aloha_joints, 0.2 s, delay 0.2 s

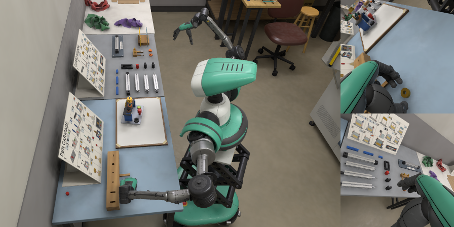R joints 126 93 -71 105 -87 97 -168, 404 -459 329, 0 1 -100, 100 0 0, 96, tips 15 -12 123, 21 106 124, 4 106 125, -13 107 122, -28 104 102. L joints 68 117 -81 108 139 -64 -95, 293 470 21, 0 0 -100, -37 93 0, 36, tips 15 -21 124, 24 -72 126, 6 -72 125, -10 -41 66, -22 -39 60. Torso joints 199. Base. Camera -44 1011 1286, 21 -65 -73, -92 -38 6
[1.188, 2.045, -1.413, 1.891, 2.420, -1.118, -1.662, 0.37, 0.015, -0.021, 0.124, 0.024, -0.072, 0.126, 0.006, -0.072, 0.125, -0.010, -0.041, 0.066, -0.022, -0.039, 0.060, 2.191, 1.630, -1.231, 1.835, -1.517, 1.700, -2.927, 1.00, 0.015, -0.012, 0.123, 0.021, 0.106, 0.124, 0.004, 0.106, 0.125, -0.013, 0.107, 0.122, -0.028, 0.104, 0.102, 0.199, 0.000, 0.000, 0.000]

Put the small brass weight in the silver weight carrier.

[1.180, 2.025, -1.456, 1.892, 2.416, -1.071, -1.686, 0.37, 0.015, -0.021, 0.124, 0.024, -0.072, 0.126, 0.006, -0.072, 0.125, -0.010, -0.041, 0.066, -0.022, -0.040, 0.059, 2.191, 1.630, -1.231, 1.835, -1.517, 1.700, -2.927, 1.00, 0.015, -0.012, 0.123, 0.021, 0.106, 0.124, 0.004, 0.106, 0.125, -0.013, 0.107, 0.122, -0.028, 0.104, 0.102, 0.199, 0.000, 0.000, 0.000]
